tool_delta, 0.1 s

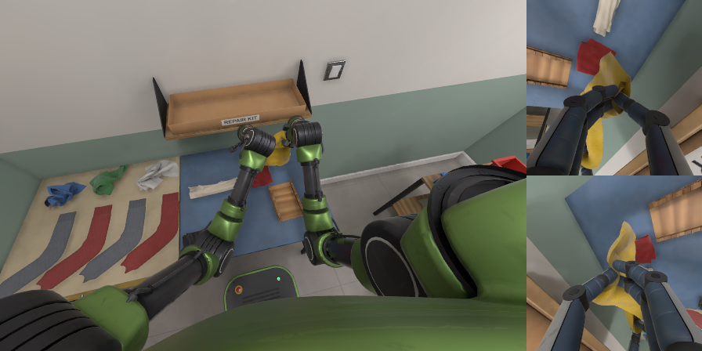R 99 612 553, -18 92 34, -7 34 -94, 0, tips 0 -3 145, 12 6 147, -12 3 147. L -54 612 516, -2 93 38, -55 -33 77, 0, tips 0 7 146, 12 -3 146, -12 -4 147. Base. Camera 1690, 0 85 52, 100 0 0

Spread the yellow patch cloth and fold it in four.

R502500500500500500500t500528481i500477487m500476486 L498499500500500500501t500471481i500521487m500525486 B500500500
